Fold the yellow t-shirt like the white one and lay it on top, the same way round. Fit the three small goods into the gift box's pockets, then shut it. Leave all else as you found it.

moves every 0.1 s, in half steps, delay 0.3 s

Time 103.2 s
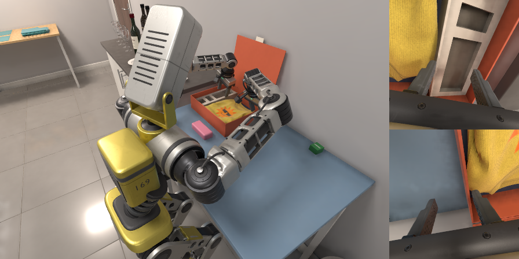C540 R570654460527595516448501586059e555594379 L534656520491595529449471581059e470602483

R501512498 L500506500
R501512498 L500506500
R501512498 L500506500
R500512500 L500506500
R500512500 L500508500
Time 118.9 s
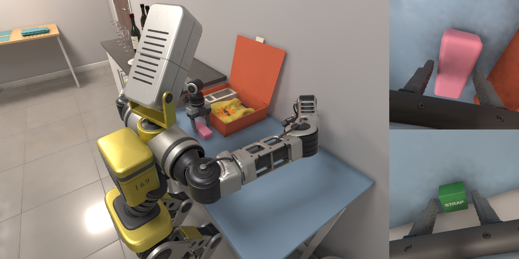C540 R617670429526596510464500593057e570607360 L502670453511598482586500552067e430612494

hold
R500500500500500500495 L500500500500500500495
hold
R500500500500500500495 L500500500500500500495
hold
R500500500500500500495 L500500500500500500495
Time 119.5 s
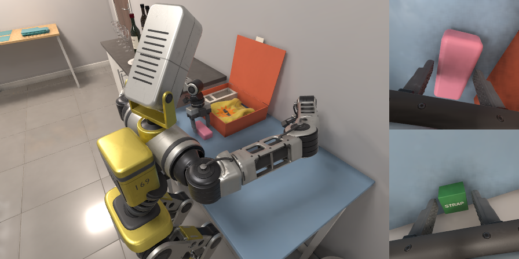C540 R617671429526596510464500593052e570607360 L502670453511598482586500552062e430612494

hold
R500500500500500500495 L500500500500500500495
hold
R500500500500500500495
hold
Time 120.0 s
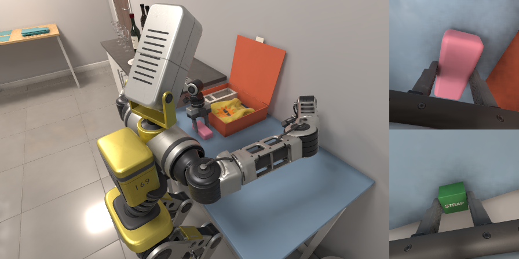C540 R617671429526596510464500593039e570607360 L502670453511598482586500552052e430612494

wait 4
R500496500 L498494499
R500492500 L498486499
R498486499 L498476499
R498482499e501494498 L498470499e498482499
R496478499e499482497 L498462499
R495476496 L497458501
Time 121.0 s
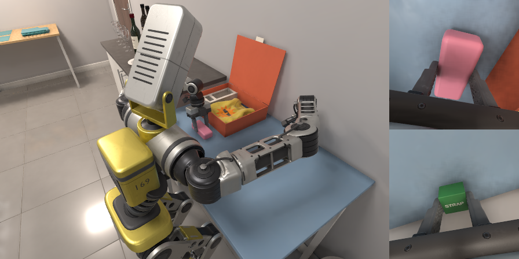C540 R617670429526596510464500593039e570606360 L501668453511598482586500552052e430612494

R493474495 L497458501
R493476495 L499462502
R491474497 L499466504
R491474495 L499468504
R489476494 L498472506500494500500
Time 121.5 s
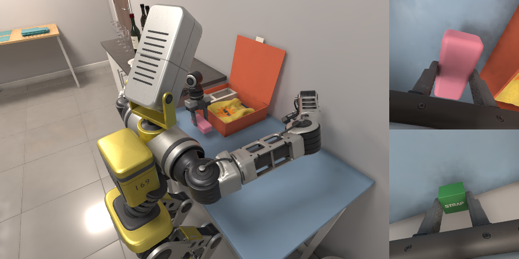C540 R616664428526596510464500593039e570601358 L501658453511598482586500552052e429607494

R489474494 L500474506500488500500
R486474491 L505476517500480500500
R484474486 L510476527500474500500
R483472483 L515476537500470500500
R479472482 L518478545500470500500
